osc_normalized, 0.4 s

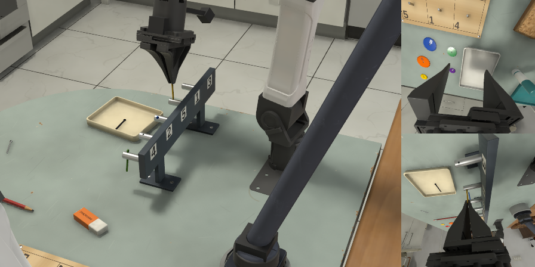R 292 -303 117, -4 37 -93, -100 -6 2, 3. L 397 294 109, -3 -9 -100, -3 100 -9, 75. Camera -222 607 727, 37 -73 -58, -90 -44 -1

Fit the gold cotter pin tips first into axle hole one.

[0.003, 0.000, -0.034, 0.006, 0.040, 0.001, 1.00, 0.000, 0.000, 0.000, 0.000, 0.000, 0.000, -1.00]
